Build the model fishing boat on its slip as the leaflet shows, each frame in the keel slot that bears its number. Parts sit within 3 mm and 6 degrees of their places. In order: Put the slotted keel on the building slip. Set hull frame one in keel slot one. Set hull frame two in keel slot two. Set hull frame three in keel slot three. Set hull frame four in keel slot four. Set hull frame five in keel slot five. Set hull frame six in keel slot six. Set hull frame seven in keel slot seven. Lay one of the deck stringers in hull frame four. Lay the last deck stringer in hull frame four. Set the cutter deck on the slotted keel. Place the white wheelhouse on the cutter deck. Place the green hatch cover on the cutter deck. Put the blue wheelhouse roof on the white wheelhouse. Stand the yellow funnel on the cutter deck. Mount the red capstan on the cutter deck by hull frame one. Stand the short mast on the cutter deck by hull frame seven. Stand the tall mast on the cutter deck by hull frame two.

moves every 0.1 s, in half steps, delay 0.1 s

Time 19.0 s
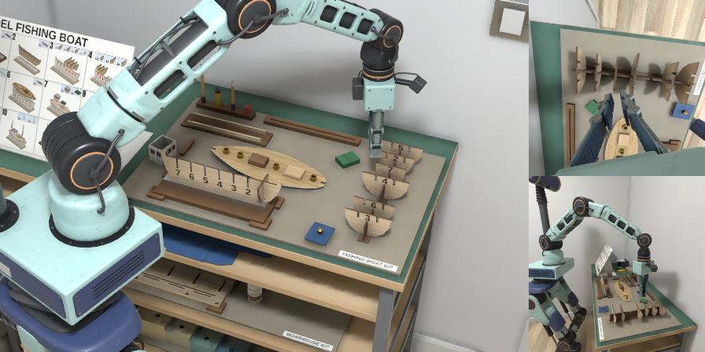C539 R564772609505600499492499400016e495668564

R562508519500534497500
R553514517500532497500
R542524515500528497500
R527532508500520497500
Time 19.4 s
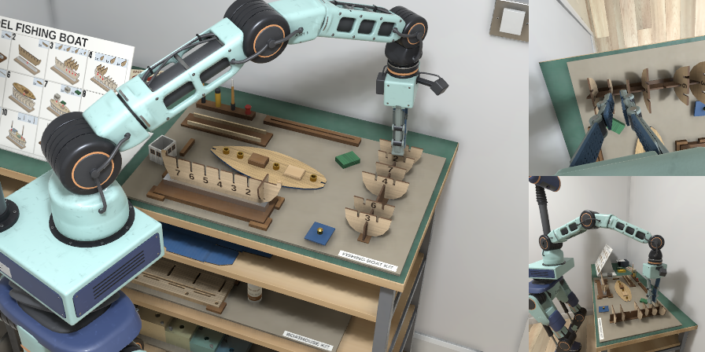C539 R575774612506600498470500405016e499681568

R512538504501508498500
R503536502
R500530500
R500520500
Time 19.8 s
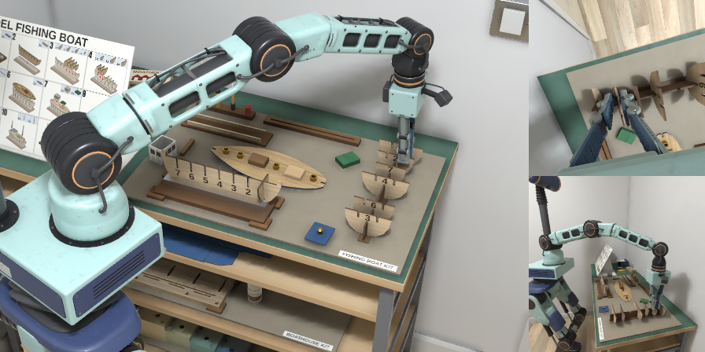C539 R578782613506600497462500408016e501690570

hold
R500502500
hold
hold
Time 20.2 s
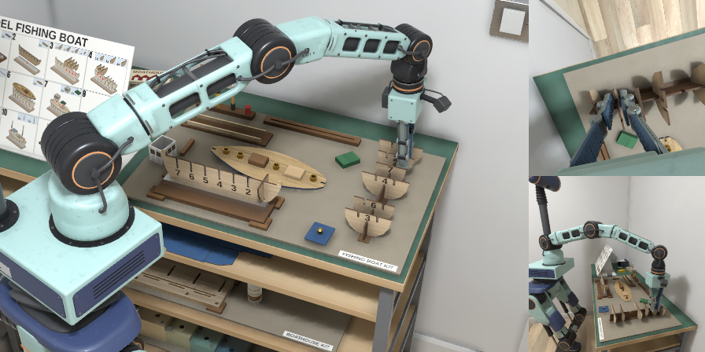C539 R578785613506600498462500408016e502691570

R500500500500500500484
hold
hold
hold
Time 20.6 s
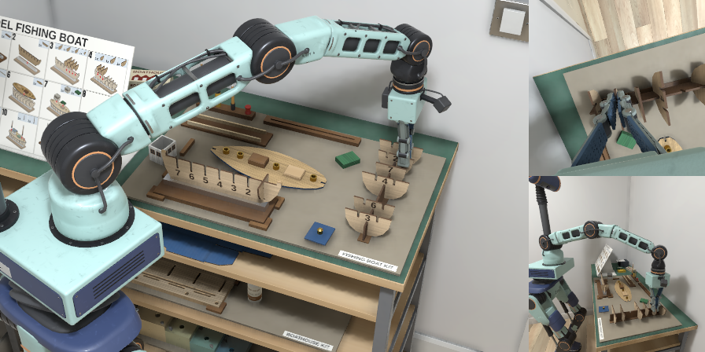C539 R578784614506600498462500408004e502691570

hold
hold
R501488498
R500470500
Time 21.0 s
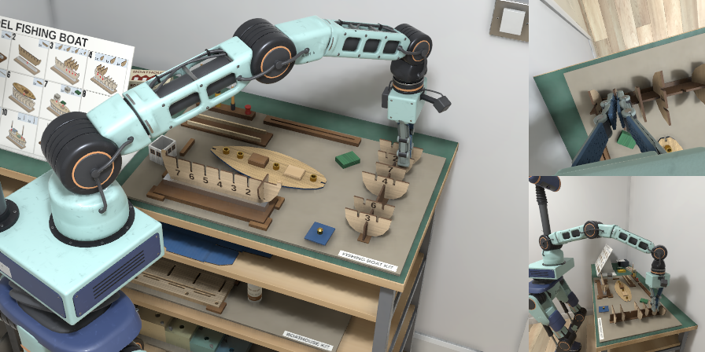C539 R578784614506600498462500408003e502691570

R500452500
R500442500
R488444498500492500500
R469450493500478500500
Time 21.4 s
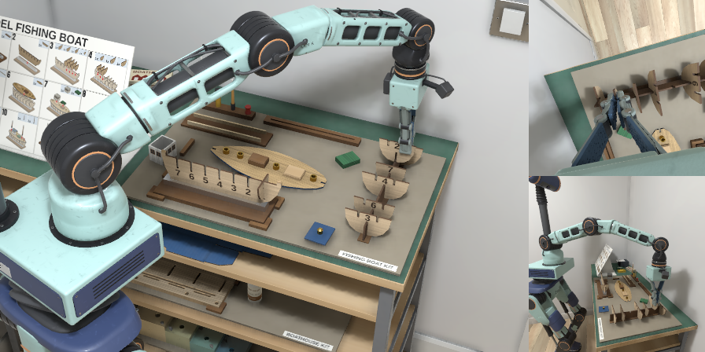C539 R578774614507600498462500407003e501687570

R449460487500468500500e470406473
R437474483500464500500e467408468
R431484481499464502500e465418470
R428488481499464502500e464428471
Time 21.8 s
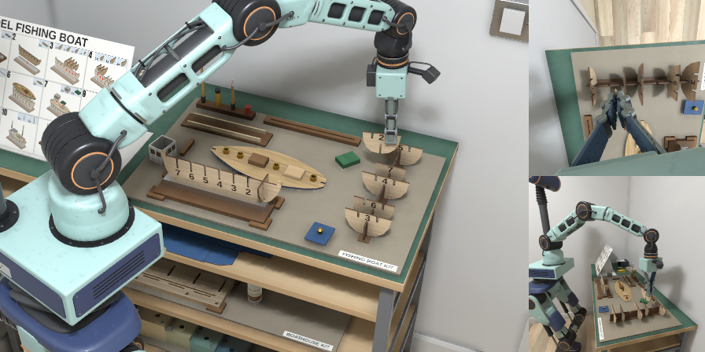C539 R565767610508600500489501401003e492664563

R430490482499464502500e466438473
R430492482499464502500e467446471
R433490482499464502500
R431490481499464502500
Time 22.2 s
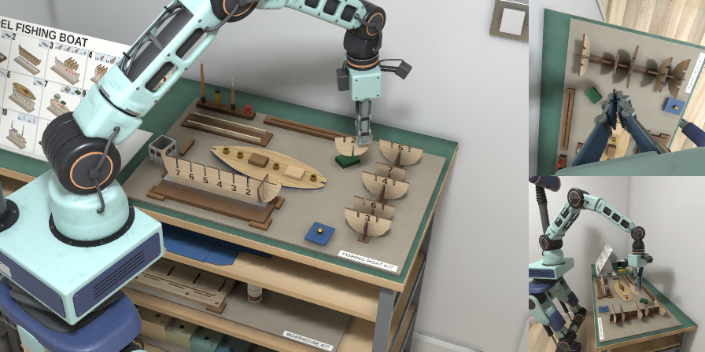C539 R551765607508600502513501401003e486654558

R431490481499466502500
R430490482499466502500
R430490482499464502500
R431492481499464502500
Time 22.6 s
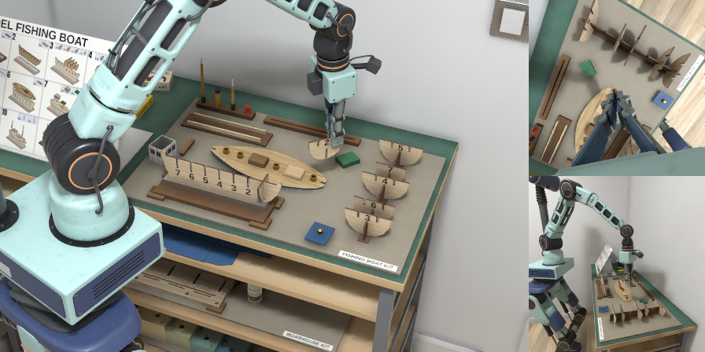C539 R534762602507600503542500409003e476642551

R430492482499464502500
R430490482499464502500
R431490481499464502500
R431490481499466502500
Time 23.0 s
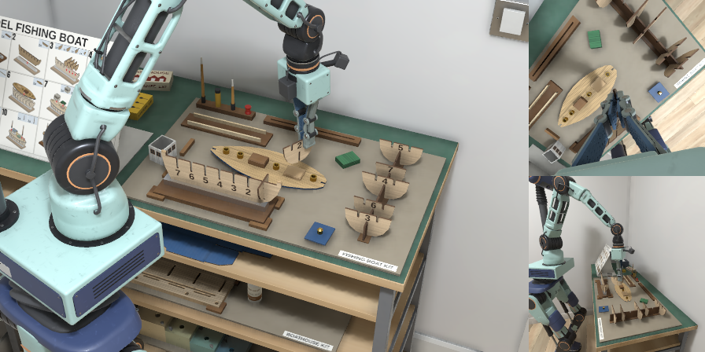C539 R519760598506600505565500424003e468635545

R430490482499466502500
R431490484499464502500
R430494482499464502500
R431500481499466502500
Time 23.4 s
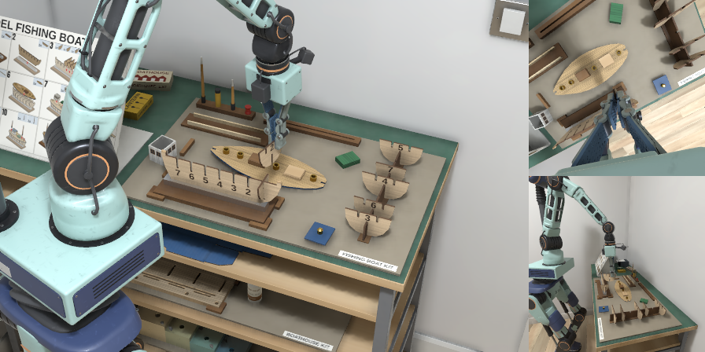C539 R506758594505600506581500441003e461630541

R441510484499468502500
R460526489499472502500
R478528495500482500500
R491516498
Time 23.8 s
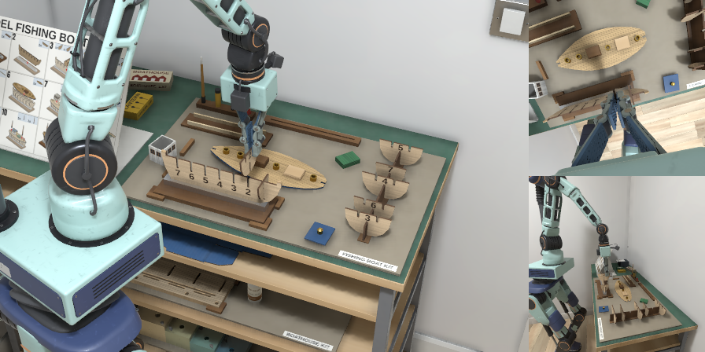C539 R495762591503600506592500460003e455628538

R497502500500498500500
hold
hold
R503504500499500502500
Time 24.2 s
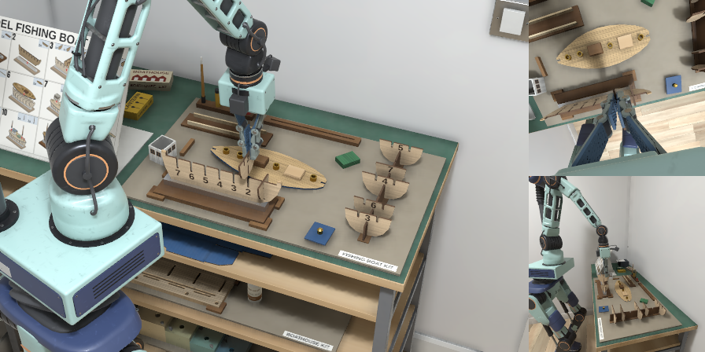C539 R494762591503600506592500462003e456628539

R504510501
R503518502
R502528501
R500536500
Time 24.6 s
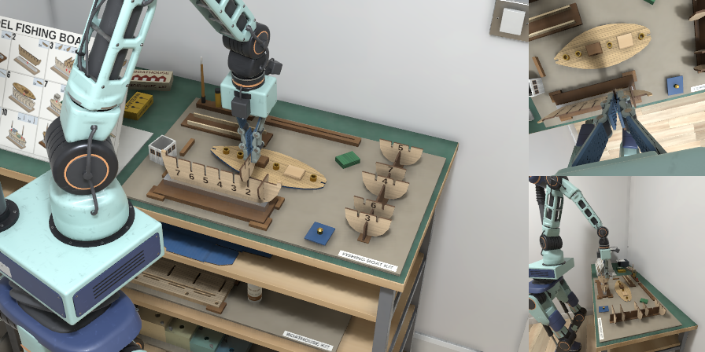C539 R495766592502600506593500462003e459630540

R500542500
R500540500500500500500
R500538500
R499530502
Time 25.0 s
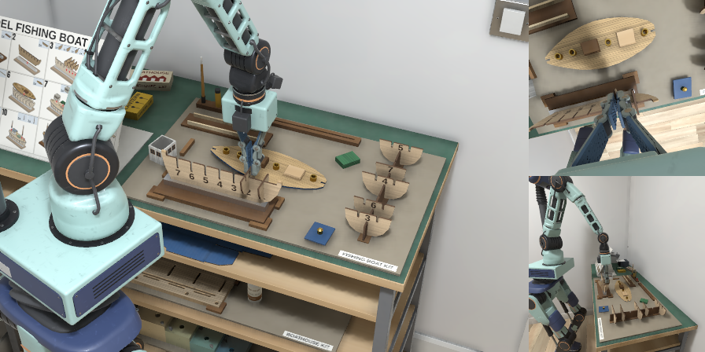C539 R495774592502600506592501462003e464633543

R500520500
R498510499
hold
R500502500
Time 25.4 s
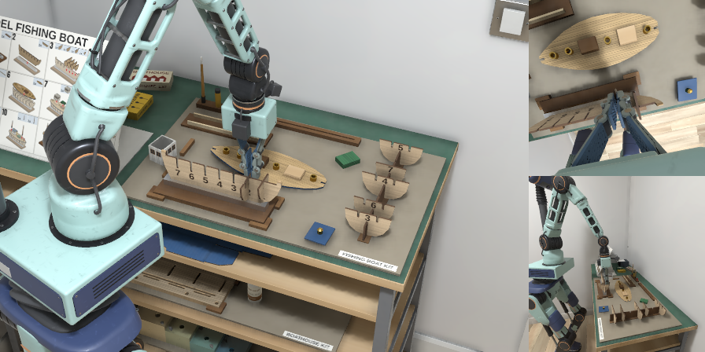C539 R495778592502600506592500462003e467634546

hold
R500502500502500501510
hold
hold
hold
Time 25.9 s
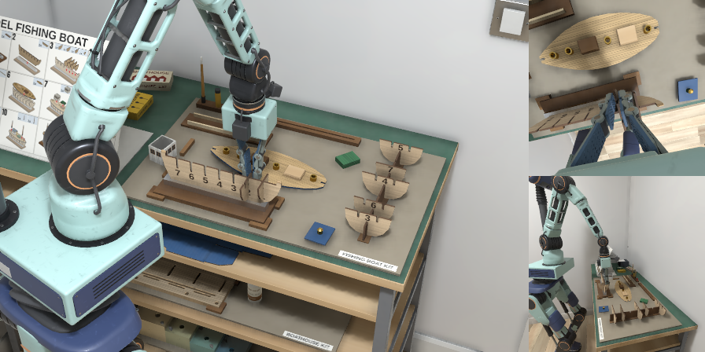C539 R495778592502600506593501462016e467635546

R500496500
R500474500
R503452500500504500500
R511442496500518500500
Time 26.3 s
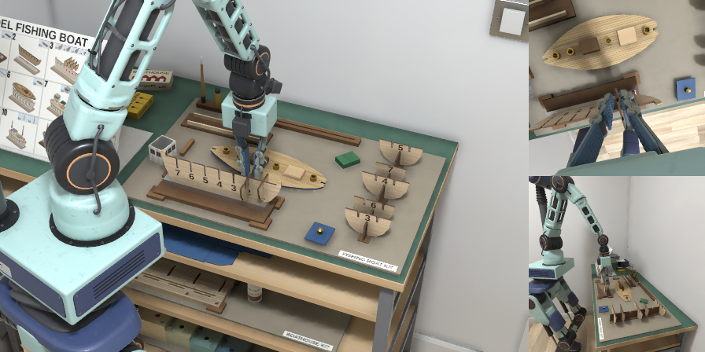C539 R495774592502600506592501462016e466634545

R523446490499530502500
R538460484497536500500
R550474479497538500500
R557490474499540502500
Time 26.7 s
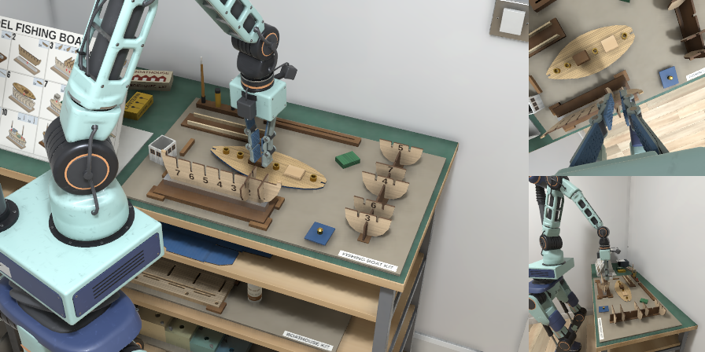C539 R501764589503600505582500442016e459630540

R561500475499540502500e529512495
R561506475499540502500
R561510475499538502500
R558512475499538502500
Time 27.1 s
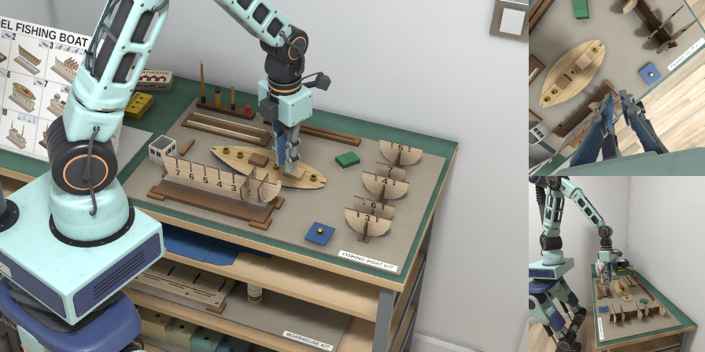C539 R515764583502600503558501418016e466633540

R558514475500538500500
R558514475500538500500
R558514475500538500500
R558514475499540502500
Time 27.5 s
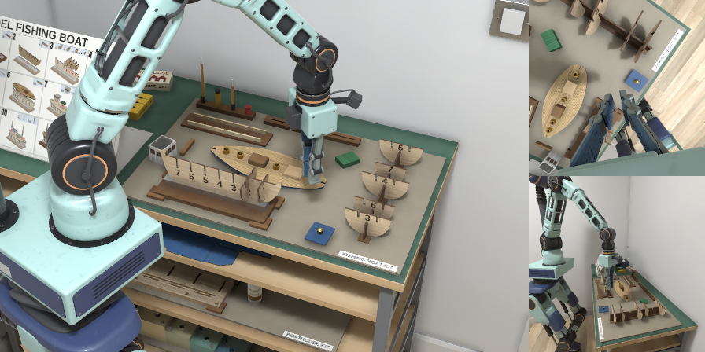C539 R528767578502600502532501405016e473637541

R558514475499538502500
R558514475500538500500
R558512475500538500500
R558512475500538500500
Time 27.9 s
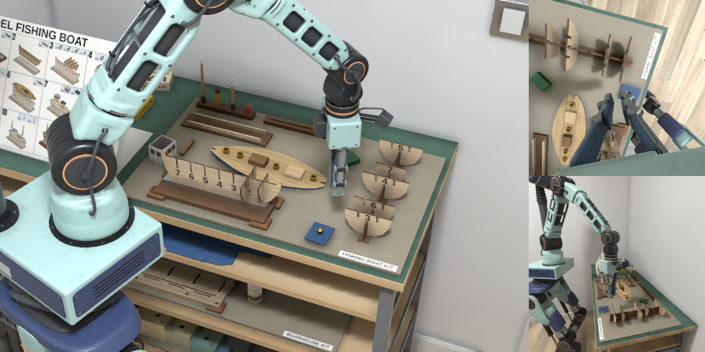C539 R541770572500600501503501400016e481643542

R557514477500538500500
R557516477500538500500
R556518475500538500500
R546524481500532500500
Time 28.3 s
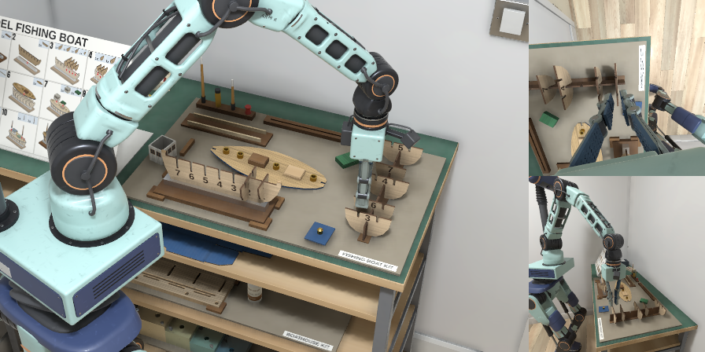C539 R554774567500600500474500403016e488649543

R532532485500528500500
R518538494500516500500
R506538499
R500532500
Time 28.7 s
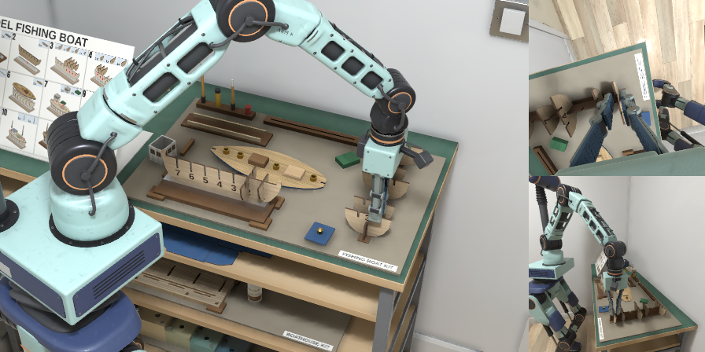C539 R558780565499600500462500408016e493654544

R500524500
R499514502
R499506502
hold
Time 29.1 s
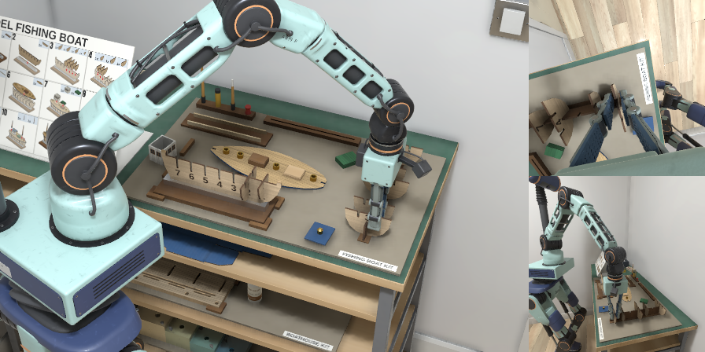C539 R558785565499600500462500407016e495657545

hold
R500498500500500500484
hold
R500500500
hold
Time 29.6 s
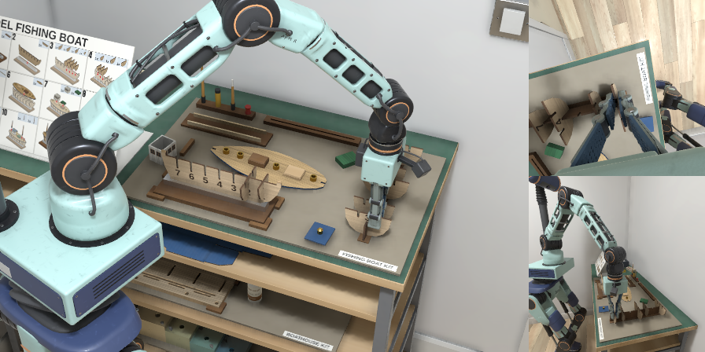C539 R558785565499600500462500407004e495657545

hold
hold
R501490498
R500468500
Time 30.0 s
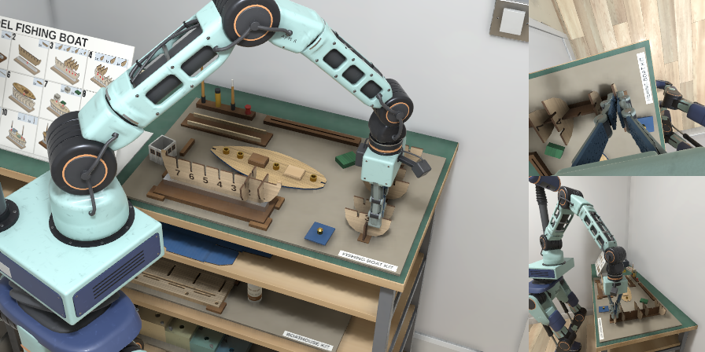C539 R558785565499600500462500407003e495657545

R500448500
R500440500498500499500
R495440503500492500500
R482440506500478500500
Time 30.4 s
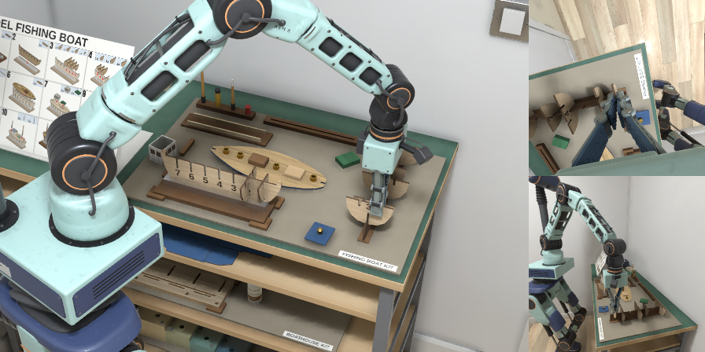C539 R558776565500600500462500407003e491652544

R467446512499468502500
R454458519499464502500e464466487
R446468523499464502500e462466487
R440476524500464500500
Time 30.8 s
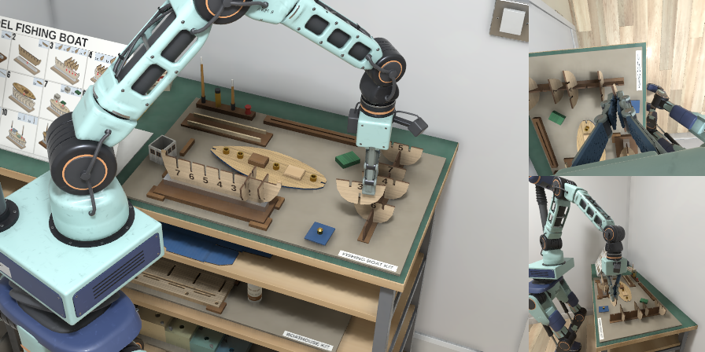C539 R552764568500600500482500402003e483644542

R439482525500464500500
R438488527499464502500
R438490527499466502500
R438490527500466503500
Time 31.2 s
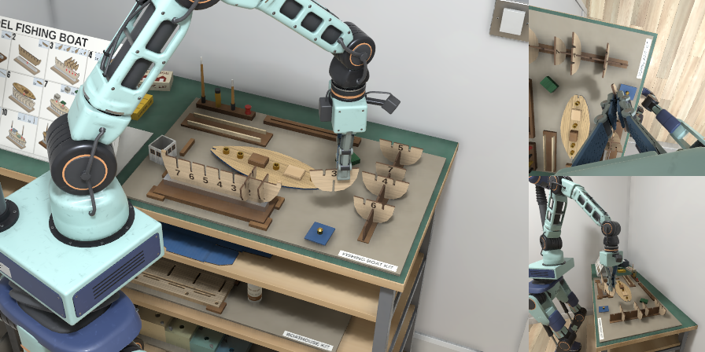C539 R537760574500600500513500401003e473637540

R437488524500464503500
R439488525500464500500
R438490527500464500500
R436490528499464502500
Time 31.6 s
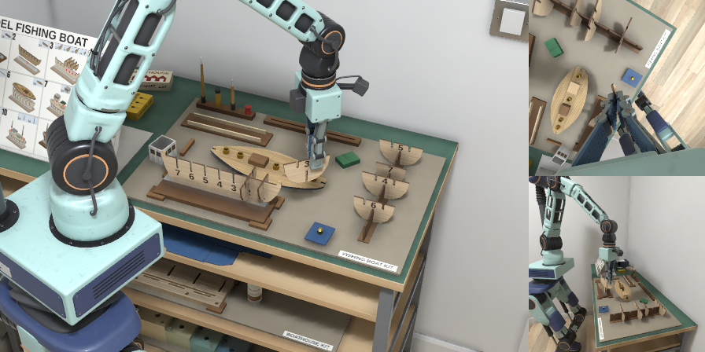C539 R525757579500600500536500407003e467633540

R438490527499466502500
R436490526499466502500
R438488527502464501500
R438490527502464501500
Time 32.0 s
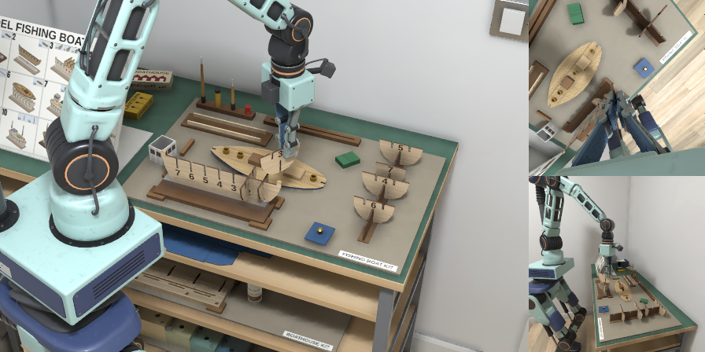C539 R509755585500600500562499421003e457629539

R439492525500466500500
R438496527499466502500
R436506526499464502500
R440518524500464500500
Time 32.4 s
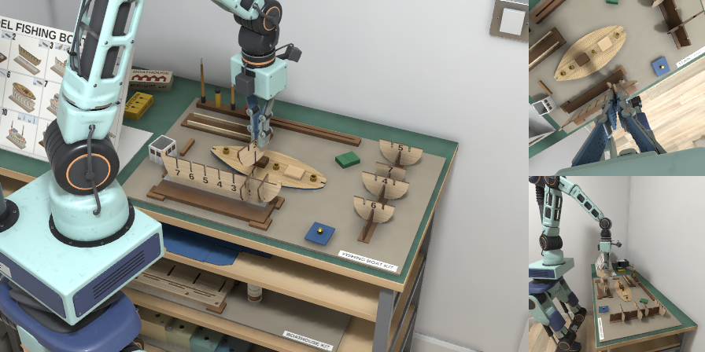C539 R495753591500600500580500441003e451627539

R454532519502468501500
R474542513502472501500
R489538507500482503500
R496518502500492500500
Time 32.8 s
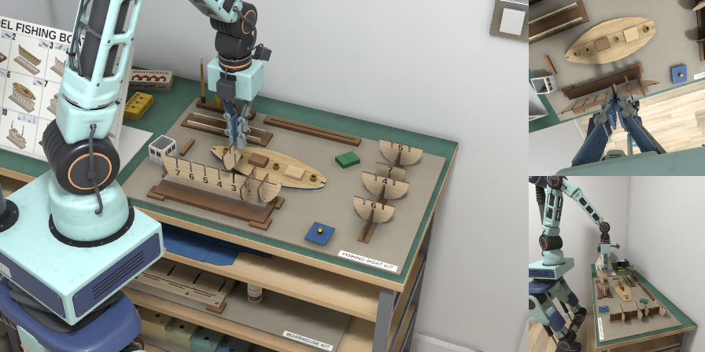C539 R487761594500600500592500460003e454628542

hold
hold
hold
hold
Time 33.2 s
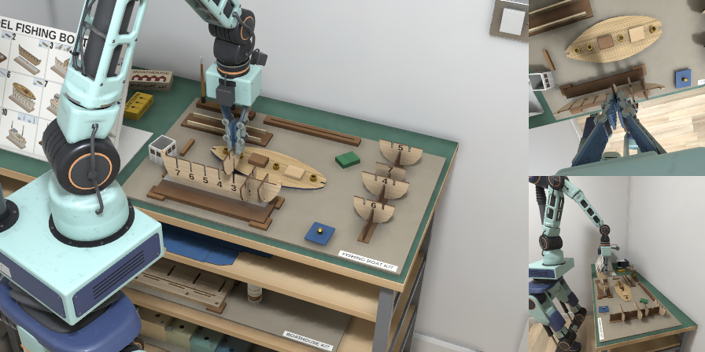C539 R487762594500600500593500462003e454628542

R501504498499500502500
R502510497
R501520498
R498530499
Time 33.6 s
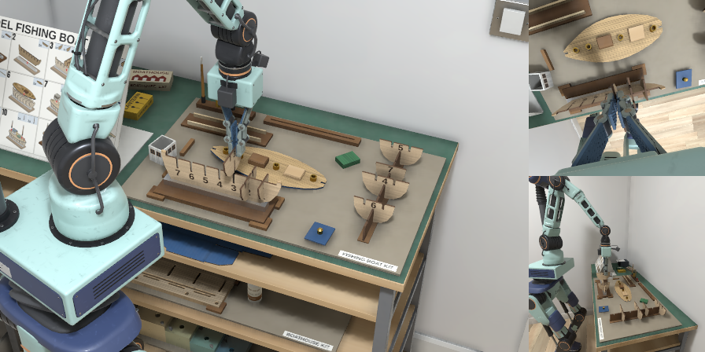C539 R487763594499600499593500462003e455629543

R500542500e532516515
R499548502
R500546500
R500540500
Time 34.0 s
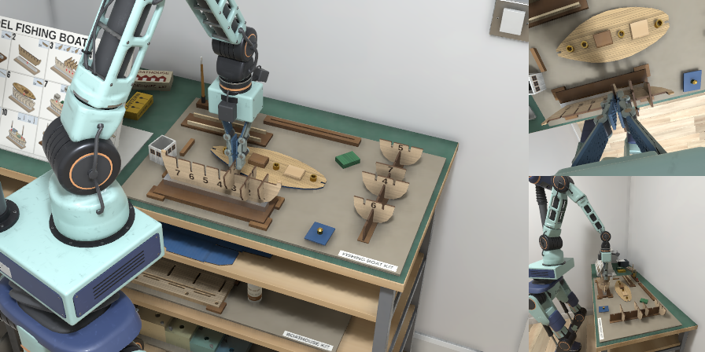C539 R487772594499600499593501462003e461632546

R500530500
R500522500
hold
R500504500
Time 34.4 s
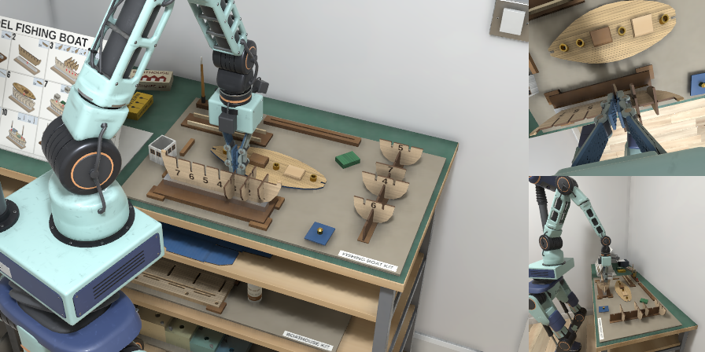C539 R487778594499600499593500462003e465635550

hold
hold
R500504500500502500510
hold
hold
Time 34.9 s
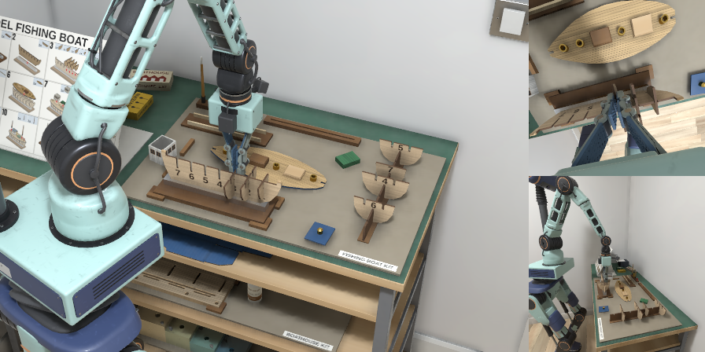C539 R487778594499600499592500461006e465635550

hold
hold
hold
R500486500
R500462500
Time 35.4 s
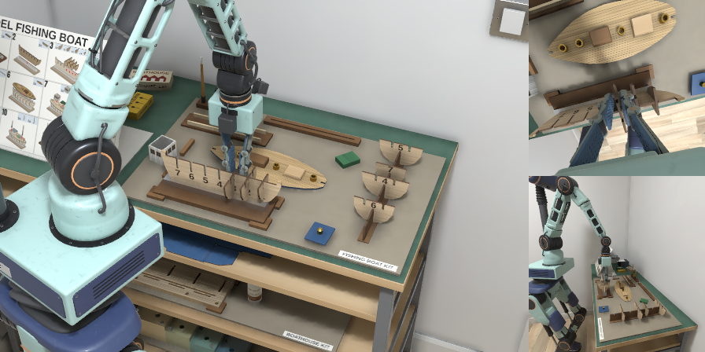C539 R487778594499600499592500461016e465635550

R511450499500508500500
R531454499500522500500
R551468500502532501500
R563484501502536501500
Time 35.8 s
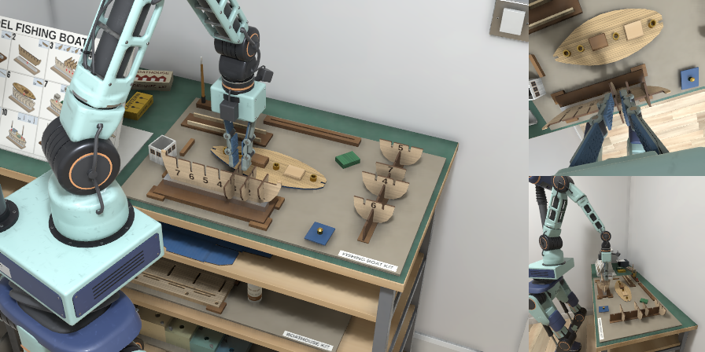C539 R490770594500600499589500455016e461632546

R567498500499536502500
R568504498499536502500
R567506500500534500500
R567506500500534497500
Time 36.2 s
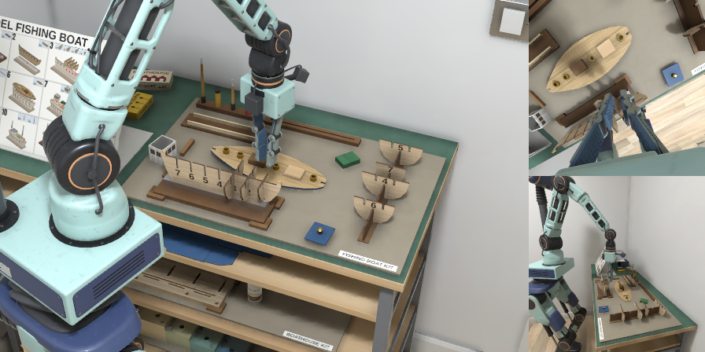C539 R504768594498600500573501432016e466635547

R568508501500536497500
R568506501501536498500
R568506498501534498500
R570506499501536498500
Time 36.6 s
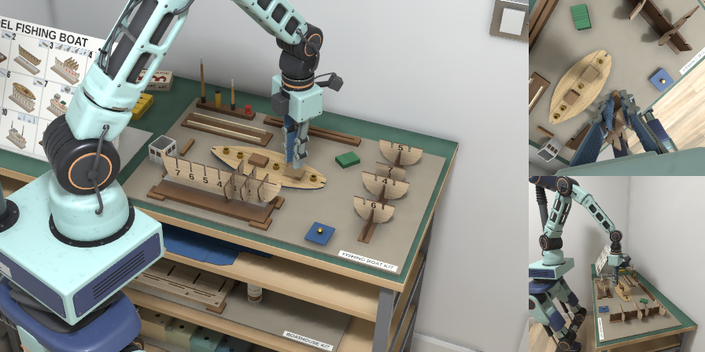C539 R519770594499600500553501415016e473639549

R568506501500536500500
R568506501500534500500
R570506499500536497500
R570506499500536497500
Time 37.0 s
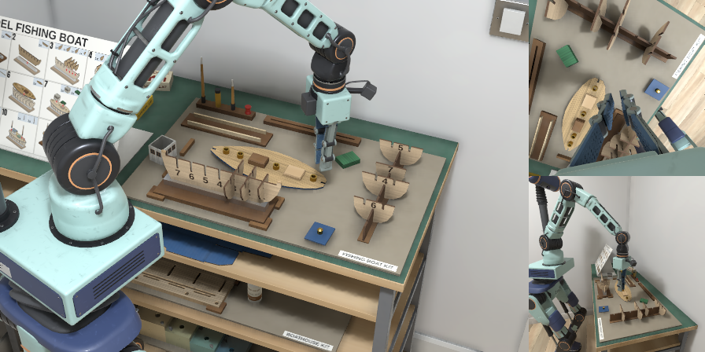C539 R536771594498600500526501403016e482647553

R568506501501536498500
R568508498500536500500
R568508498500534500500
R568506501500534497500
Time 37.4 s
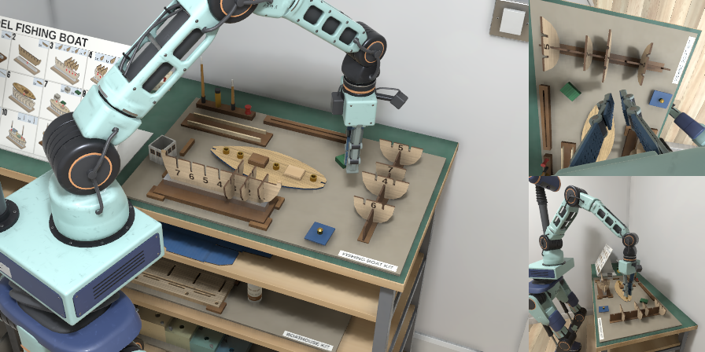C539 R549772594499600500502500400016e487653555

R568506501500536497500
R567508500501536498500
R560516499501532498500
R544524499501526498500
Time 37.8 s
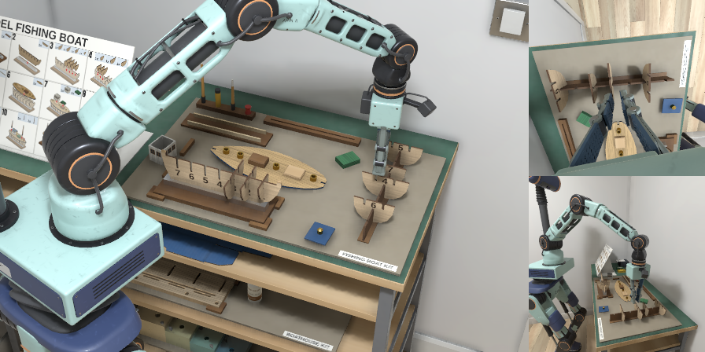C539 R563774594499600500475500403016e495664558

R526532500500518497500
R511536499500508497500e514522501
R503534502
R500530500
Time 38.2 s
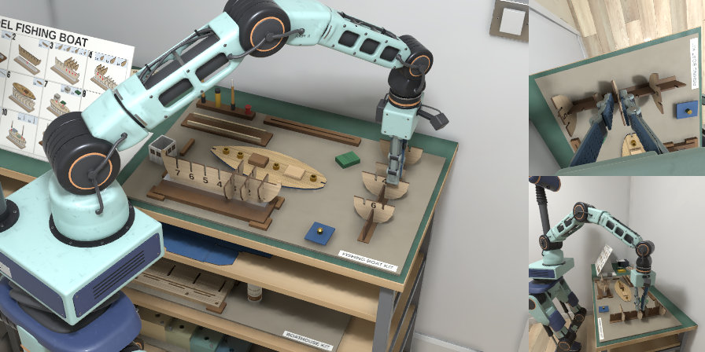C539 R570781594499600500462500408016e500673559

R499520502
R499510502500500500500
R500502500
hold
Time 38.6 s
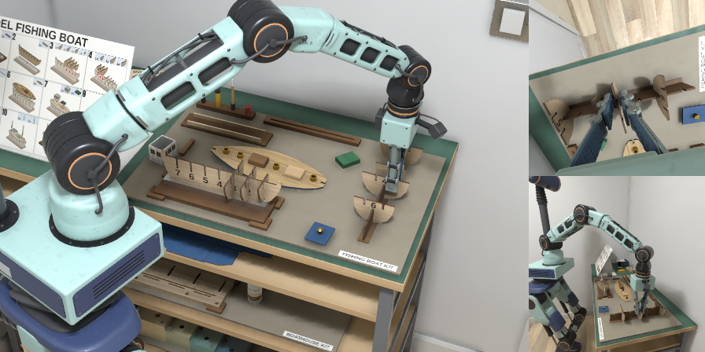C539 R570785594500600500462500408016e500674560

hold
R500500500500500500484
hold
hold
hold
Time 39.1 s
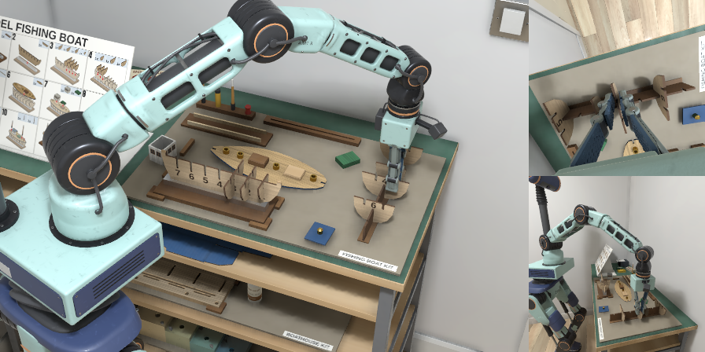C539 R570785594500600500462500408008e500674560

hold
hold
R500488500
R498468499
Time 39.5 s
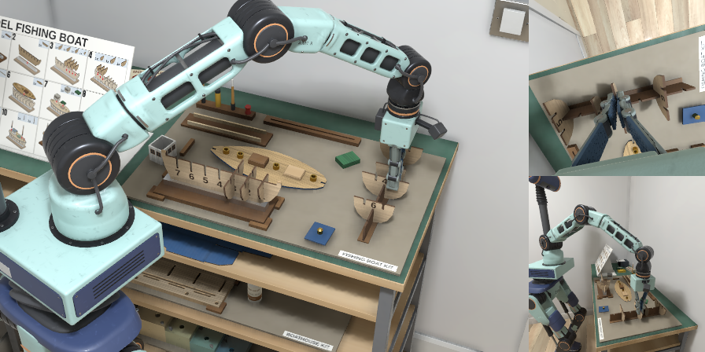C539 R570785594500600500462500408003e500673560

R498450499
R500442500
R489440501499492502500
R468442502499476502500
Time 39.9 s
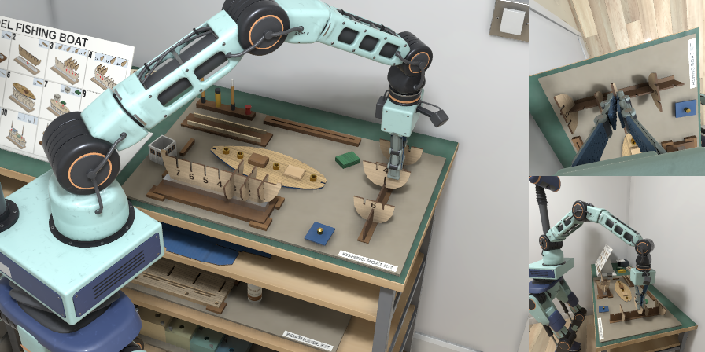C539 R570774594500600500462500407003e497667558

R448456502500466500500
R432468502500464500500
R426482503499466502500
R423488503499464502500
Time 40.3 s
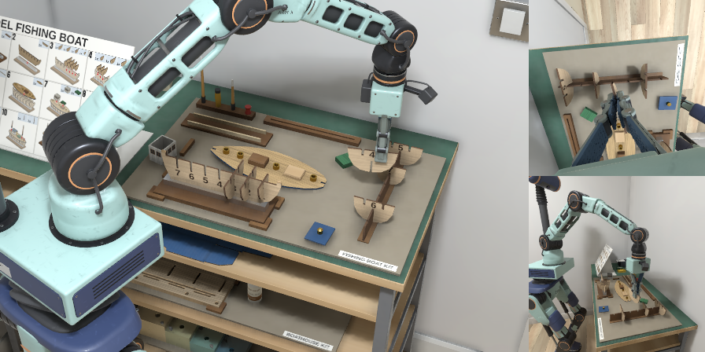C539 R560766594500600500483500402003e490657556

R423490503499464502500
R423490503500464503500
R423490503500464503500
R425490501499464502500
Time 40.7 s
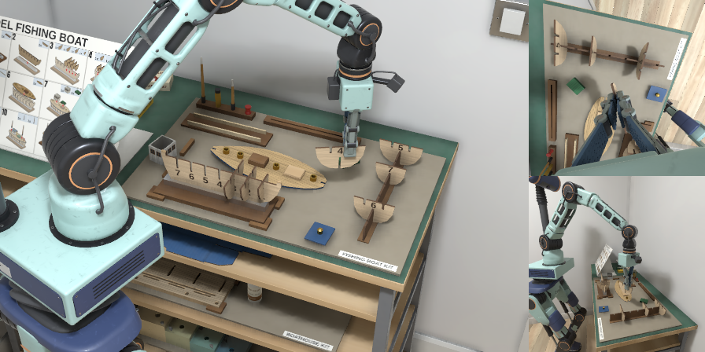C539 R543763595500600500510500400003e481646553

R423490503499464502500
R424490506499466502500
R423490503500464500500
R423488503500464500500
